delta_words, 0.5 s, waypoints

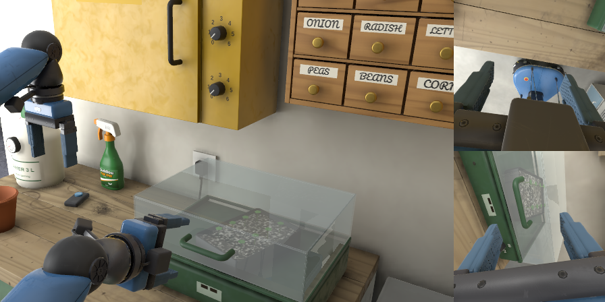R -79 406 649, 44 37 82, 20 -93 32, 80. L -363 340 895, 0 100 0, 85 0 -52, 94. Camera 612, 1 34 94, 100 -3 0

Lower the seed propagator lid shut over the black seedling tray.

done
